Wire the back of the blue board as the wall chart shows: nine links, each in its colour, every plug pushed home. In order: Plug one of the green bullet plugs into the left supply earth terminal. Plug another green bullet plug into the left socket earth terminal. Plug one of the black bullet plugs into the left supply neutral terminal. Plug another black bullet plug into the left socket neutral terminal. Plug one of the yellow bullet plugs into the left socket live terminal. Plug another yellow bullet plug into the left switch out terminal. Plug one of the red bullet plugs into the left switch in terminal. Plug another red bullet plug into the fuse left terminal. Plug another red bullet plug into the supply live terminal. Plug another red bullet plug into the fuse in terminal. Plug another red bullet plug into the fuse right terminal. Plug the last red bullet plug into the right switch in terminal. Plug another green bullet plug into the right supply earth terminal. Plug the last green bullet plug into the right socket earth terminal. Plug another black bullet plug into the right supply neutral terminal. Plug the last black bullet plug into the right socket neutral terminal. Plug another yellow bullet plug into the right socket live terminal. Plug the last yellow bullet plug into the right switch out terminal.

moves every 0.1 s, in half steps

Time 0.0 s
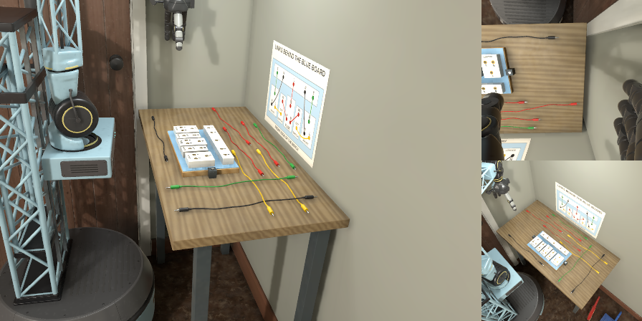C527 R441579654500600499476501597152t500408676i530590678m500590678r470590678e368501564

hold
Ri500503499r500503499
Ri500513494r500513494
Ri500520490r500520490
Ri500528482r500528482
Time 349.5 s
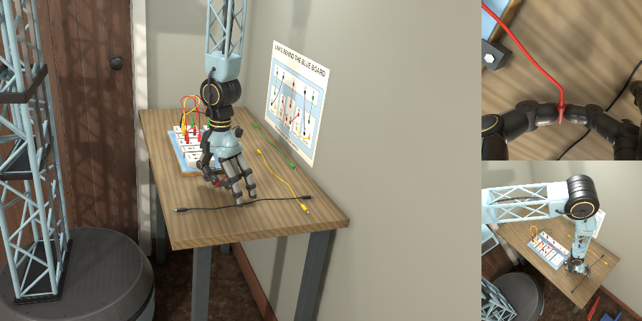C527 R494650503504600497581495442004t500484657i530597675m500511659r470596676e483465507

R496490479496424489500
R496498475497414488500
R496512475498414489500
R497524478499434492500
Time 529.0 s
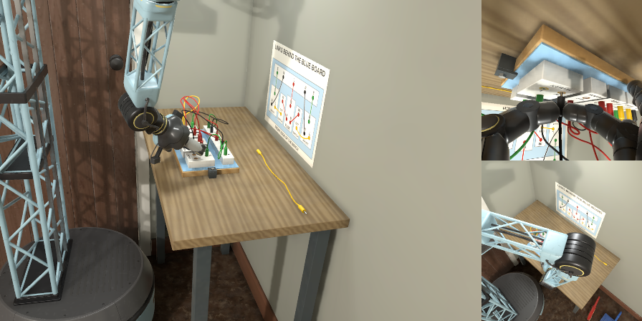C527 R470640540546563562419500559003t500485658i530595676m500511660r470599675e457484472

hold
R500500500
hold
hold
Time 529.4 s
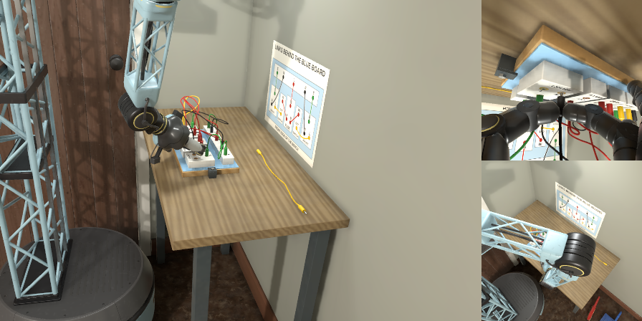C527 R470640540546564562420500559003t500485658i530595676m500511660r470599675e457484472

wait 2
Rt500508495m500488493
R500502500t500500501m500499500
Rt500499500m500501500
Rt500499500
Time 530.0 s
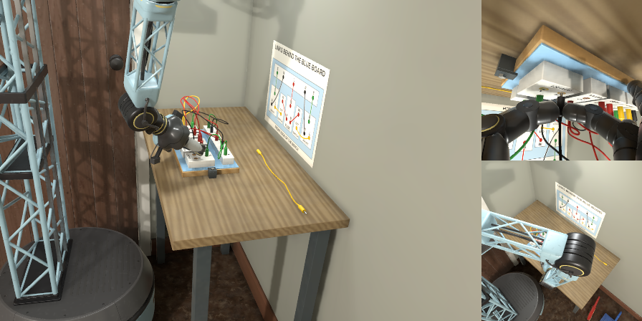C527 R470640540546564562420500559004t500485659i530595676m500511661r470599675e457484472

Rt500498500m500502500
Rt500498500i500504498m500503500r500503498
Rt500495500i500515492m500506500r500514491
Rt500497499i500517491r500519487
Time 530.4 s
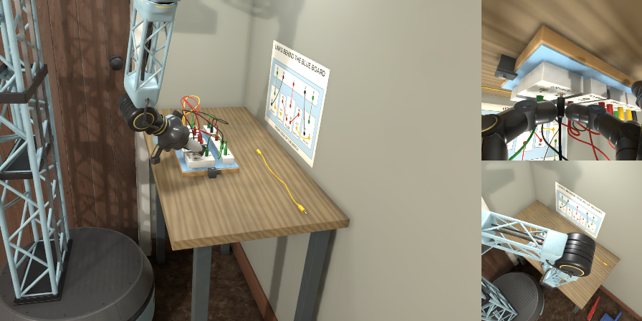C527 R470640540546564562420500559011t500482659i530603672m500515661r470606671e457484472

Ri500516490r500519487
Ri500515490r500514490
Ri500513490r500508494
Rr500504497
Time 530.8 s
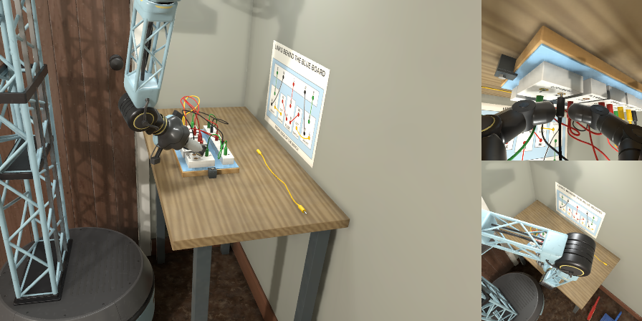C527 R470640540546564562420500559014t500480657i530622660m500518661r470623659e457484472

R502496501491500506500i500504496m500500499
R503486502477502518500i500505496
R504480505465502526500i500503497r500502498
R502480507463500530500i500504496e566410579
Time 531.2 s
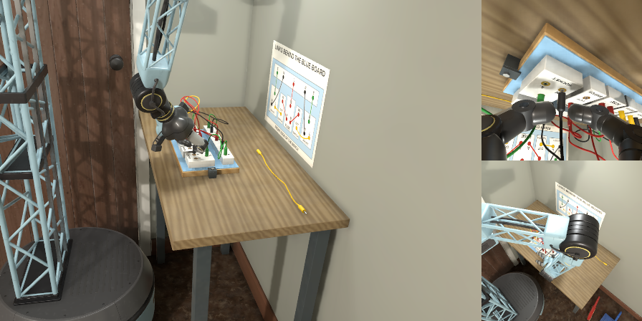C527 R471638540537579549420500560014t500480658i530623658m500518660r470622659e465474480

R502480507464500528500r500503497e554420575
R500486503476500519500e536446555
R499494502490500510500
hold
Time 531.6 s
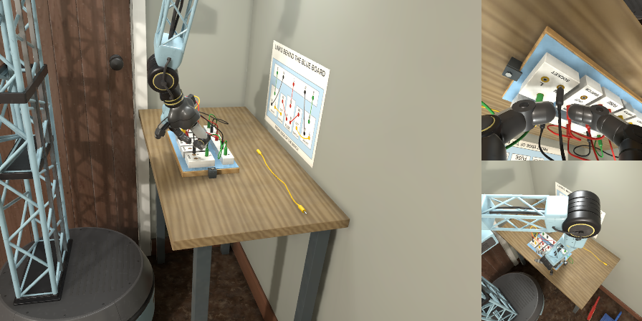C527 R470636541527589537420499560014t500480658i530625656m500518660r470622659e472463490

hold
R501500498t500503500m500498500r500502498
Rt500505500m500495500
hold
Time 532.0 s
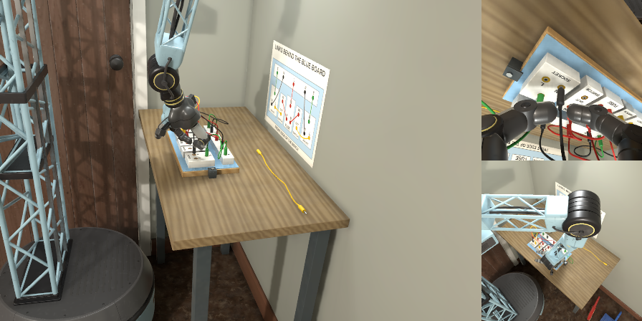C527 R471636541527589537420499560009t500483658i530625656m500515660r470621660e472463490

Rt500504500m500495500r500503497
Rt500503500m500495500
Rt500503500m500495500
R500506500t500504500m500495500
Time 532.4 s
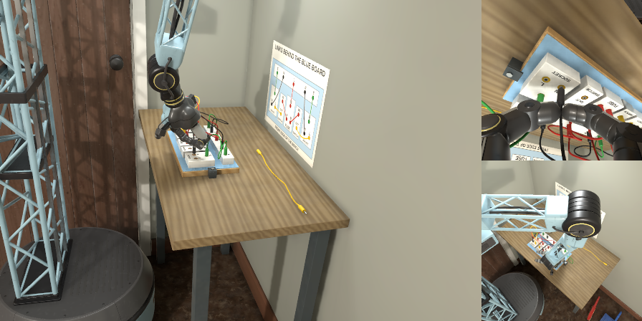C527 R471636541527589537420499560000t500487658i530625656m500510660r470621661e473463491

R500510500t500504500m500495500
R500512500t500499500m500495500
R499514502t500503498i500499501m500494497
R499518502i500496504r500502498
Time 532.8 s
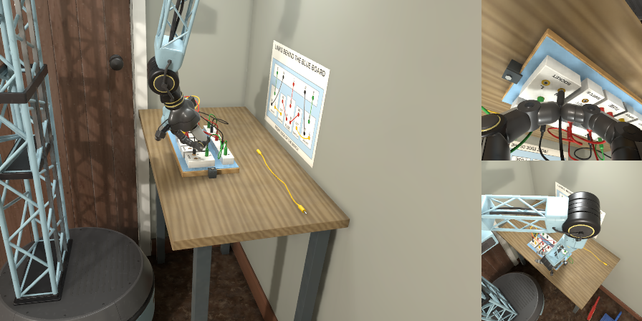C527 R471637540527589537420499560000t500486658i530625656m500508660r470621661e473464491

R500520500i500495505r500501499
Ri500494505r500500499
R500510500i500498502r500501499
hold
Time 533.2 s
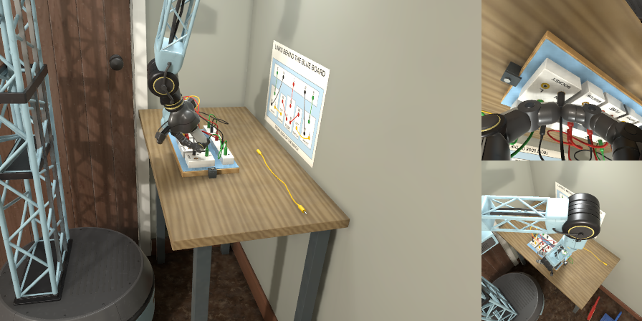C527 R470639540527589537420499560000t500487657i530621661m500509659r470617664e473466491

Ri500499501
Ri500499501r500505496
R500506503t500501500i500500499m500498499
R498498499t500497500i500504497m500504500r500505496
R490480487t500494501i500505496m500508501r500505495
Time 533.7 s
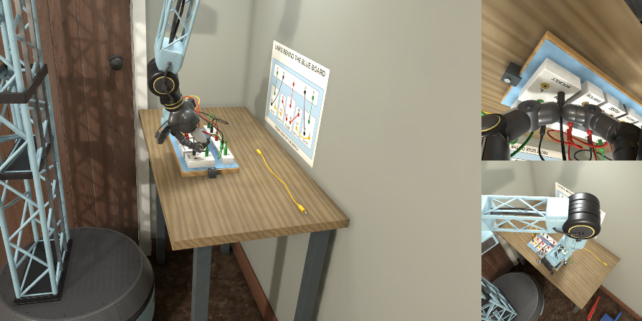C527 R470638540527589537420499560001t500486657i530619662m500510659r470621660e473465491

R477458470i500505496m500509501e475460474
R458438446i500505496m500506501r500504496e453438452
R446424425497500500500e432416437
R459410434496498502500r500505496e440394460
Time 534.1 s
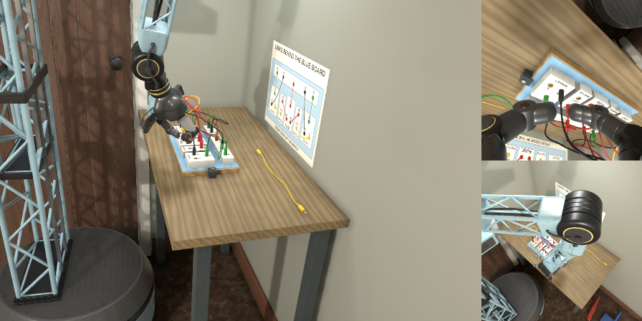C527 R461624527527590536420500560013t500481658i530624658m500518660r470621660e464452482

R482400454494498505500t500499500r500505496e457382498
R520404467486496509500e481374538
R558416473479494512500r500501499e504378575
R589434472474490515500r500501499
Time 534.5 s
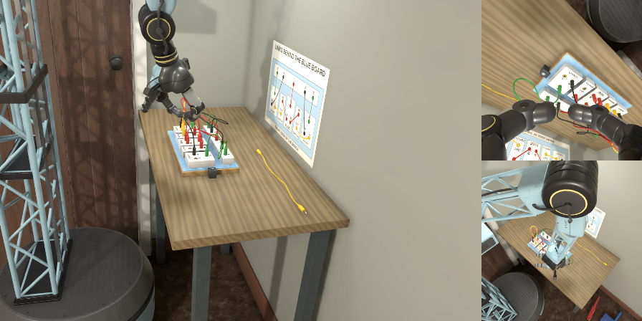C527 R468605520520595526418502557014t500481658i530624657m500518660r470624658e459426489

R614460465468488519500
R627480461467484520500
R630492460468480519500e520500527
R628498456471476518500e522522511
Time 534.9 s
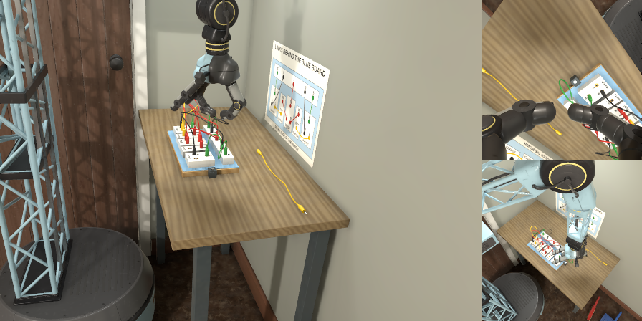C527 R493601510504600505410502544014t500481658i530624657m500518660r470623658e463418500

R630500457473468520500e530542507
R634502461473462520500
R636502459467456518500
R632506461461452516500e574564578
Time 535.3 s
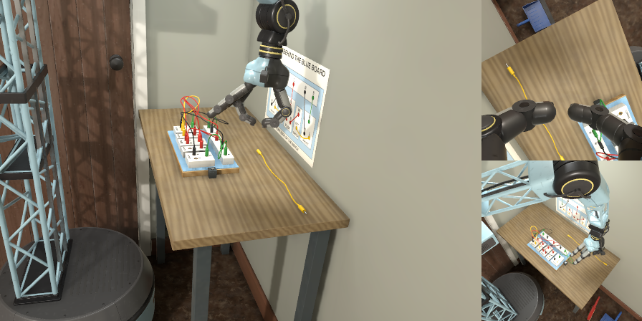C527 R521601500492598483401495516014t500481658i530624657m500518660r470623658e470429503

R624520465453452512500e571578576
R614538468450452507500e565596566
R596566472449456502500e566610582
R578590479452460497500e566618605
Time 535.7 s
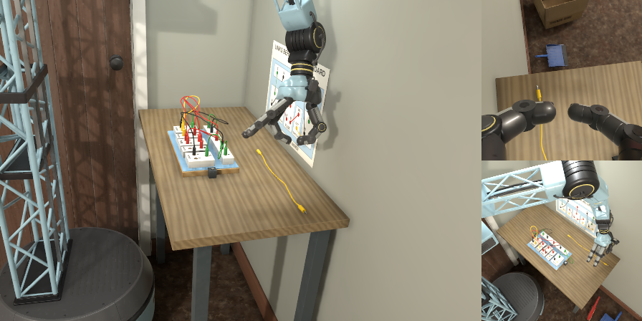C527 R543611492497586450402489485014t500481658i530624657m500518660r470623658e484449516

R556608489461464496500e556626602
R539614494469470494500e538626583
R525620494475474494500
R518620496479478494500
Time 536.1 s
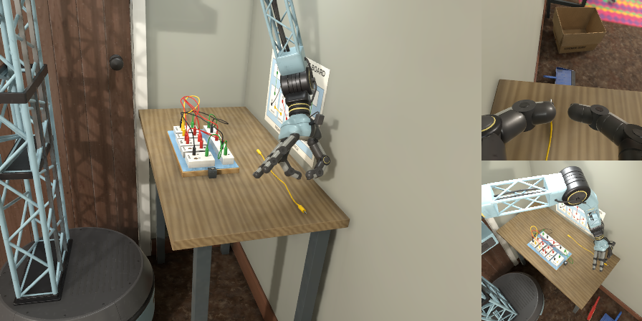C527 R551636489511574434406486468014t500481658i530624657m500518660r470623658e492476533

R514608501484482495500
R508580503491488496500
R502552501
R500524500
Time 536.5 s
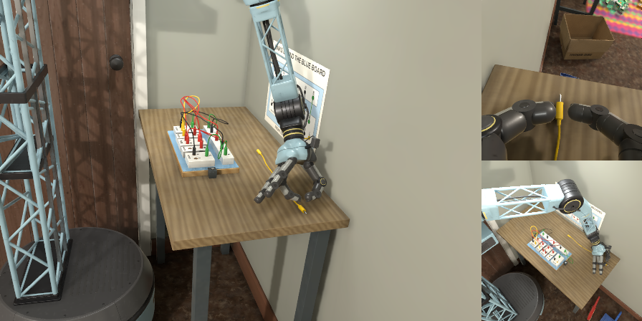C527 R553650489516570431408485463014t500481658i530624657m500518660r470623658e492496540

hold
hold
hold
R499502502
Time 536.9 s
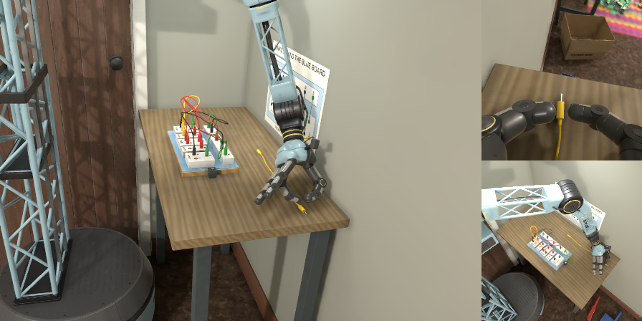C527 R553651489517570431408486463014t500481658i530624657m500518660r470623658e492497540

R499508502
R497510500
R497510500
R497510500
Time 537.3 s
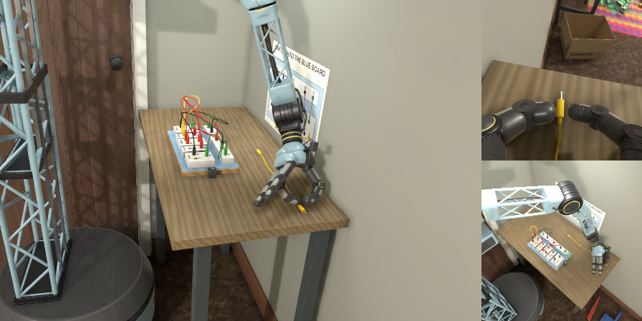C527 R552653489517570431408486463014t500481658i530624657m500518660r470623658e492498540

R497510500
R500510500
R500510500
R499512502
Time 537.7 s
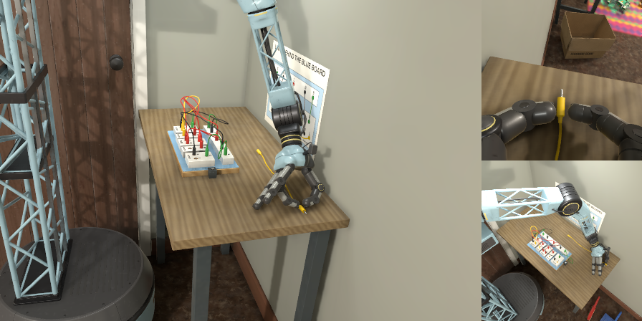C527 R552655489517570431408486463014t500481658i530624657m500518660r470623658e491501541

R500512500
R500500500
hold
Rt500499501
hold
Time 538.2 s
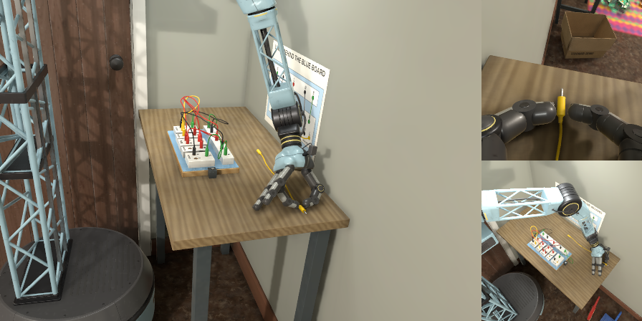C527 R552655489517570431408486463014t500481657i530624657m500518660r470623658e491501541

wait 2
Rm500499500r500501499
Rt500503501m500496500
Rt500505501m500495500
Rt500505500m500495500r500502498
Rt500504500m500495500
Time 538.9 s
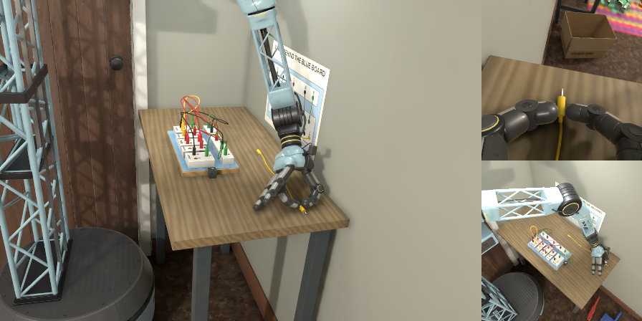C527 R552655489517570431408486463006t500484658i530624657m500513660r470623659e491501541

Rt500504500m500495500
Rt500501500m500498500
Rt500504496i500497502m500490494r500500499
Rt500509493i500494505m500483488r500497503
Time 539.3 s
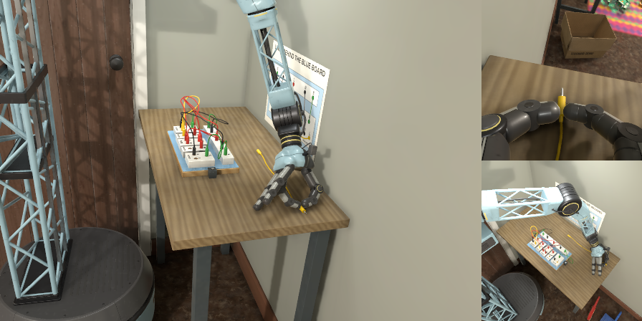C527 R552655489517570431408486463003t500485659i530624658m500512661r470622660e491501541

Ri500493506m500484489r500493506
Rt500508495i500492506m500486492r500491507
Rt500509494i500492506m500484490r500490507
Rt500511494i500492506m500482489r500491507
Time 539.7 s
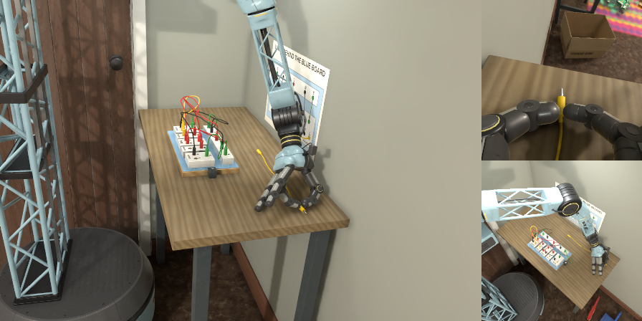C527 R552655489516570431408485463003t500485658i530615665m500512661r470617664e491501541

Rt500512492i500492505m500480487r500492506
Rt500514491i500492505m500477485r500492506
R502498501t500515490i500492505m500476483
R502494501i500492505r500493505
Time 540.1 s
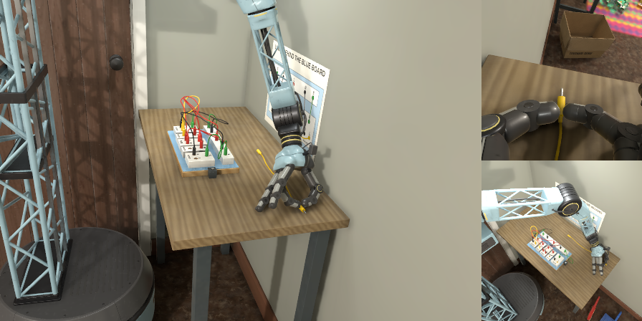C527 R552655489516570431408484463003t500485658i530605671m500511661r470614666e491501541

R502486501i500492504
R499478504i500495502
R496470509
R494462515t500512492i500495502m500481487r500499500
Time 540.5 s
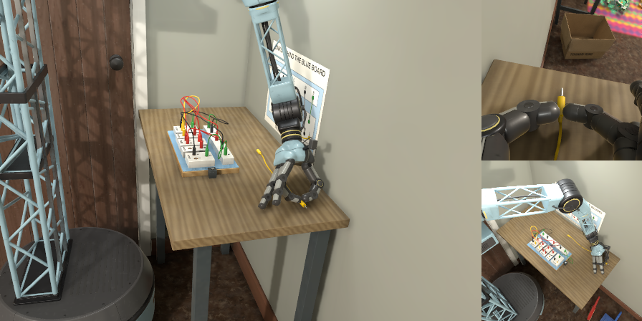C527 R552651490517570431408485463003t500485658i530598675m500511661r470608671e492496542

R495470514t500509495i500493503m500486492r500498501
Rt500507496i500495502m500488493r500499500
Ri500498501r500503498
Ri500501500r500506496
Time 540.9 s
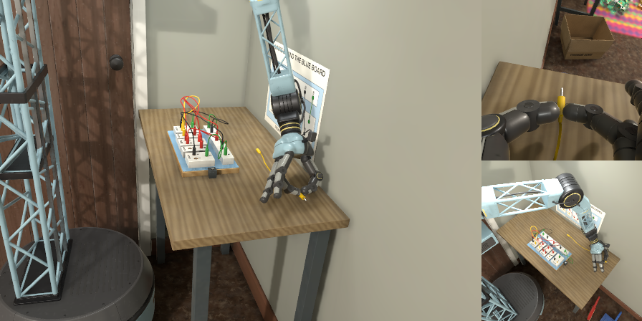C527 R551647492517570431408486463003t500485658i530592677m500511661r470601675e493491543

R500498500
hold
R500484500
R500458497e503456492
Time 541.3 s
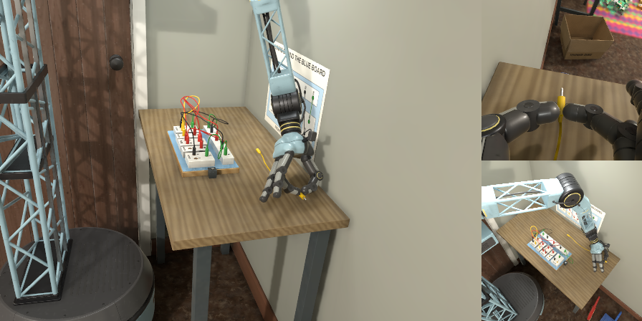C527 R551646492517570431408486463003t500485658i530594677m500511661r470602674e493490543

R500424497503500500500e503418482
R498396496506500499500
R498378496506502499500t500508495i500501499m500487492
R498372496504502501500t500510494m500484491e488370486
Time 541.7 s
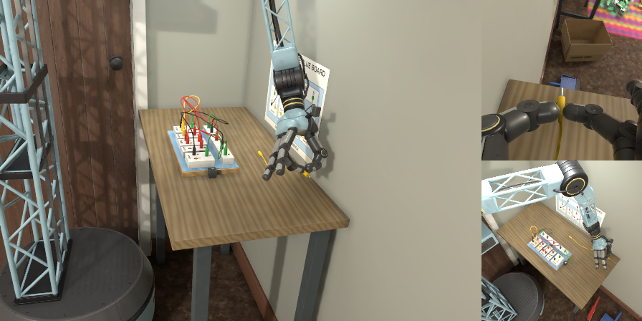C527 R551625491518572433408488462003t500485658i530594677m500511661r470602674e494468541

R494372495504500501500t500512492m500481488e480372480
R489372492507500500500t500513491m500479486e473372480
R484372491507502500500t500515490m500476483e464374481
R482372491507502500500e457376480
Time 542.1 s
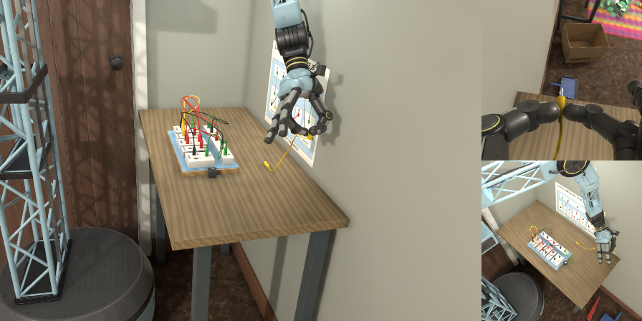C527 R549597490519575436408490461003t500485658i530595676m500511661r470602674e488440537

R476376492507500500500t500516489m500475483e450380477
R464384491510500500500
R450396490513502500500
R436418492516502499500
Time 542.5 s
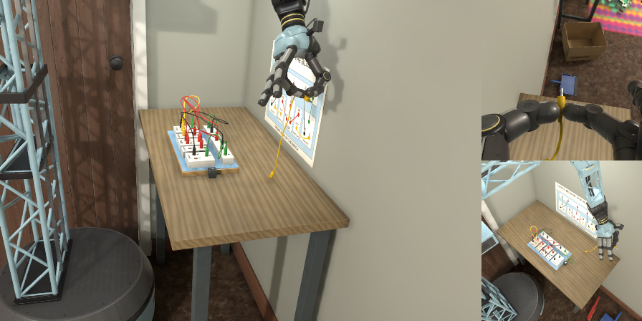C527 R541573488520579441408494461003t500485659i530595676m500511661r470602674e476414533

R424446498517500500500e437418470
R416480499518500499500e446440465
R414512498520500500500e462466461
R430560497520500500500t500515490i500499501m500477485e490512450
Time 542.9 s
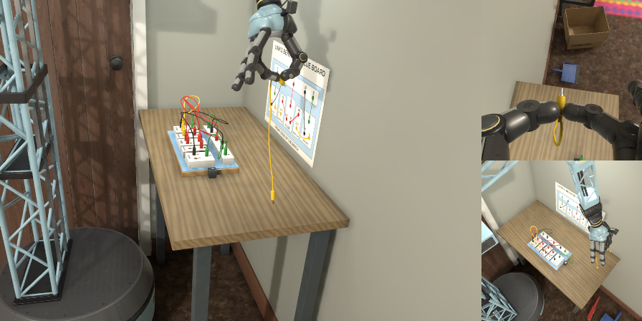C527 R524567488521585452408500460003t500485659i530595676m500511661r470602674e465401526

R450602497518500499500m500476484e515556434
R474628498517500500500t500516489m500475483e529588424
R489630502520500500500e526598425
R478620519536500499500e511584426
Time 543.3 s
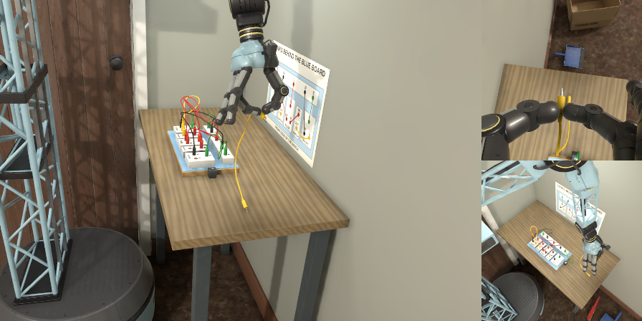C527 R517592488521591464408505461003t500485659i530594677m500511661r470602674e469417512

R458606539553500500500e491566418
R434576558557502508500e487542438
R418550569557506518500
R419528574559518522500
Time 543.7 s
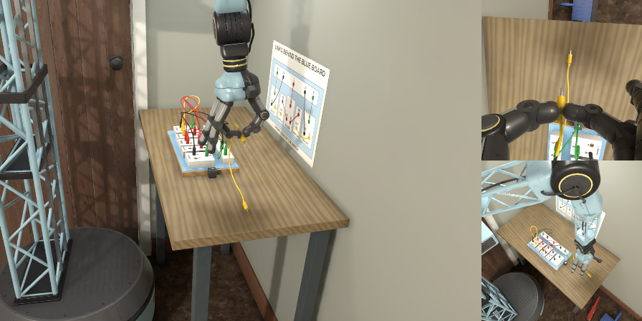C527 R504610501514599500406514468003t500485659i530594677m500511661r470602674e469427501

R422518571558532523500e508526496
R425518564561542518500e497540468
R426524559566548512500e493562450
R433532560565550504500e493584442
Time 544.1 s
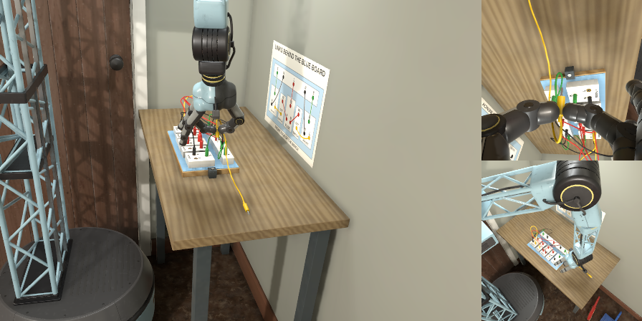C527 R487614516508591540400508502003t500485659i530594677m500511661r470602674e469436495

R439540564560548497500e490602437
R443548562552546494500e487620438
R450562553540538493500e476628435
R460576543530530493500e465634434
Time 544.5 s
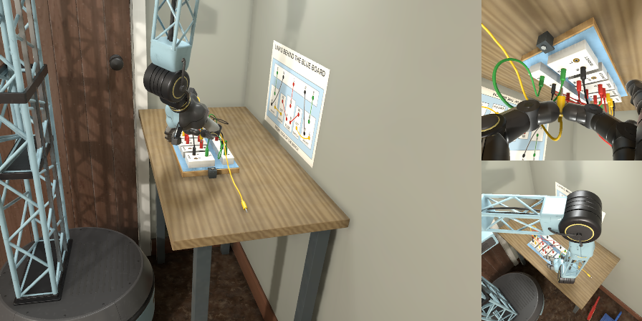C527 R476624530527571565407503536003t500485659i530594677m500511661r470602674e466459483

R476572529519520494500e467616450
R489556512508508496500e482576474
R498534503
R500514500500500500500t500514491m500479486
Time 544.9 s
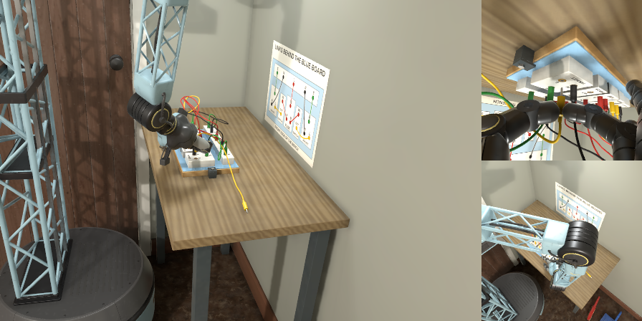C527 R473635534535564569410501544003t500485659i530594677m500511661r470602674e462477476

R500502500t500513492m500482488r500505497
Rt500509494i500498500m500487492r500504497
Rt500508495i500499500m500488493
Rr500502498
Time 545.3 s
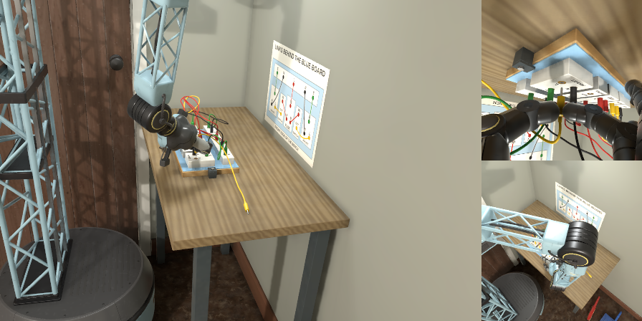C527 R473636534535564569410501544003t500485659i530592677m500511661r470605672e462477476

Ri500502499r500498501
Rr500495503
hold
hold
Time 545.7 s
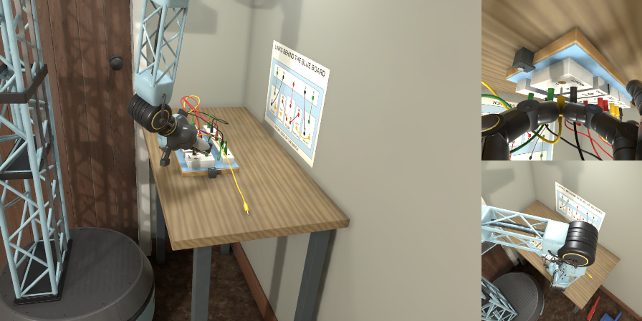C527 R473636534535564569410501544003t500485659i530594676m500511661r470602674e462477476

hold
hold
hold
hold
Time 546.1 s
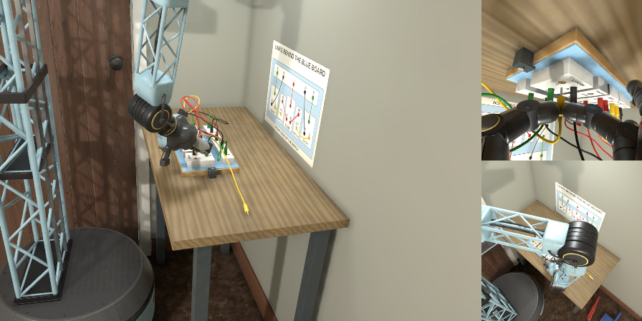C527 R473636534535564569410501544003t500485659i530594676m500511661r470601674e462477476

hold
hold
hold
hold
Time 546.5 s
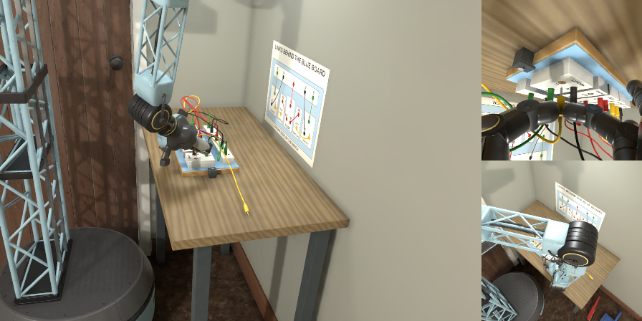C527 R473636534535564569410501544003t500485659i530594676m500511661r470601674e462477476

hold
hold
hold
hold
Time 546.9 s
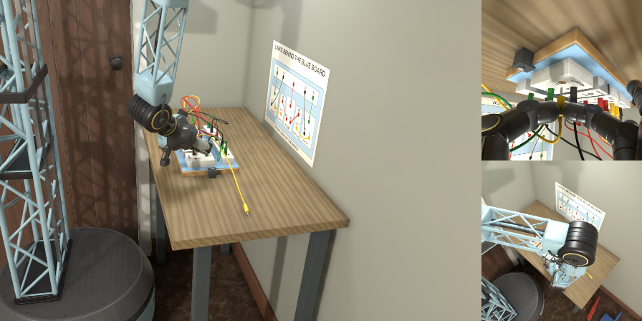C527 R473636534535564569410501544003t500485659i530594676m500511661r470601674e462477476

hold
hold
hold
hold
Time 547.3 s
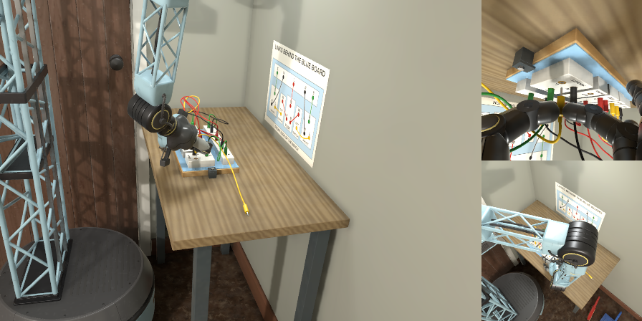C527 R473636534535564569410501544003t500485659i530594676m500511661r470601674e462477476

hold
hold
hold
hold
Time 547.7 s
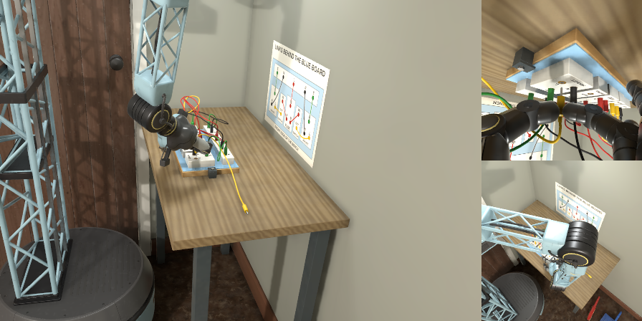C527 R473636534535564569410501544003t500485659i530594676m500511661r470601674e462477476

hold
hold
hold
hold
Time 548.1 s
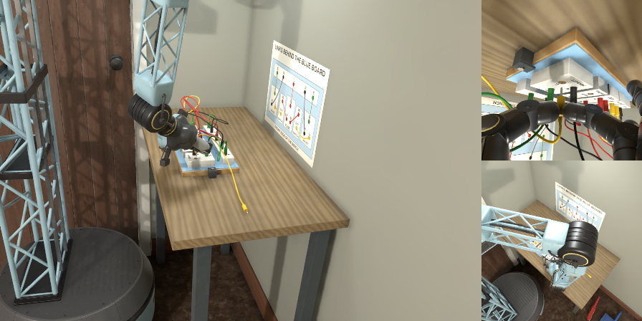C527 R473636534535564569410501544003t500485659i530594676m500511661r470601674e462477476

hold
hold
hold
hold
